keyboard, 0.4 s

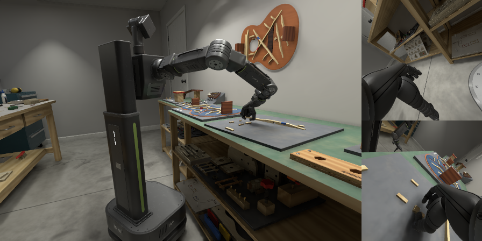R 346 224 937, 0 100 0, -47 0 88, 13, tips 14 21 91, 14 58 92, 5 36 63, -8 34 56, -18 33 51. L -411 599 1354, 0 100 8, -46 7 -89, 81, tips 13 10 103, 18 -89 104, 3 -90 105, -11 -90 102, -24 -88 86. Base. Camera 1035, -1 22 98, 100 5 0

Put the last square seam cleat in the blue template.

R> d1 f12 w1 x1
